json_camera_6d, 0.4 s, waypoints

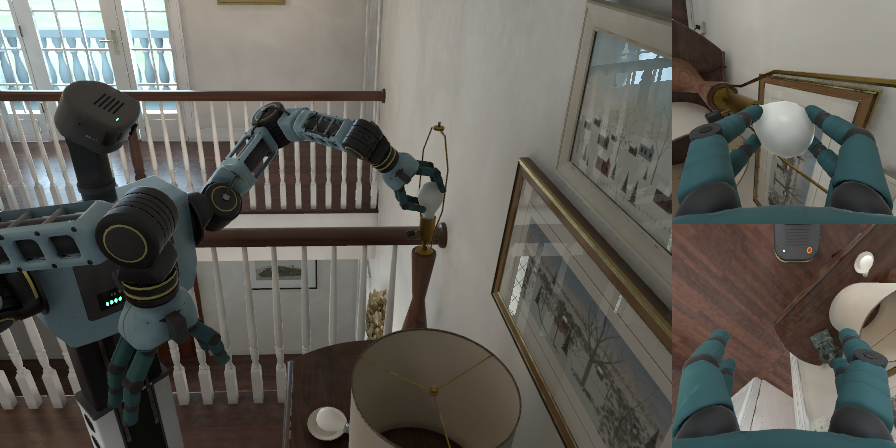R -209 192 647, -1 86 51, 68 -37 64, 112, tips 19 -66 131, 19 66 131, -19 66 131, -19 -66 131. L 215 -69 1185, 72 50 48, 66 -71 -26, 41, tips 19 28 130, 19 -29 131, -19 -33 131, -19 30 131. Camera 1973, 1 -86 -51
{"right": {"position": [-0.209, 0.192, 0.647], "rotation": [-0.735, -0.354, 0.579, 0.678, -0.367, 0.636], "gripper": 0.112, "thumb": [0.019, -0.066, 0.131], "index": [0.019, 0.066, 0.131], "middle": [-0.019, 0.066, 0.131], "ring": [-0.019, -0.066, 0.131]}, "left": {"position": [0.215, -0.069, 1.185], "rotation": [-0.211, -0.503, 0.838, 0.656, -0.708, -0.260], "gripper": 0.041, "thumb": [0.019, 0.028, 0.130], "index": [0.019, -0.029, 0.131], "middle": [-0.019, -0.033, 0.131], "ring": [-0.019, 0.030, 0.131]}}

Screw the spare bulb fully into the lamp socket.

{"right": {"position": [-0.209, 0.193, 0.647], "rotation": [-0.734, -0.353, 0.580, 0.679, -0.367, 0.636], "gripper": 0.112, "thumb": [0.019, -0.066, 0.131], "index": [0.019, 0.066, 0.131], "middle": [-0.019, 0.066, 0.131], "ring": [-0.019, -0.066, 0.131]}, "left": {"position": [0.214, -0.069, 1.186], "rotation": [0.407, -0.459, 0.789, 0.610, -0.506, -0.609], "gripper": 0.027, "thumb": [0.019, 0.025, 0.130], "index": [0.019, -0.023, 0.130], "middle": [-0.019, -0.027, 0.130], "ring": [-0.019, 0.023, 0.130]}}
